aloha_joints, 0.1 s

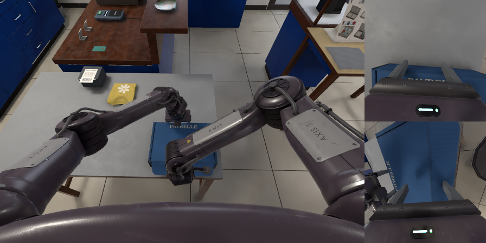R joints 74 2 -127 98 -61 -53 100, 385 -1 92, 53 -1 -85, -85 2 -53, 91. L joints 55 7 -80 50 -51 -37 -67, 589 19 66, 30 -1 -95, -3 -100 0, 90. Torso joints 913. Base. Head 0 57. Camera 127 0 790, 54 0 -84, 0 -100 0
[0.964, 0.114, -1.395, 0.868, -0.884, -0.654, -1.173, 0.81, 1.292, 0.027, -2.213, 1.711, -1.061, -0.924, 1.753, 0.83, 0.913, 0.000, 0.000, 0.000, -0.001, 1.000]

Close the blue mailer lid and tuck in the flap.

[0.960, 0.115, -1.393, 0.874, -0.891, -0.657, -1.165, 0.81, 1.292, 0.027, -2.214, 1.711, -1.065, -0.941, 1.761, 0.82, 0.913, 0.000, 0.000, 0.000, -0.002, 1.000]
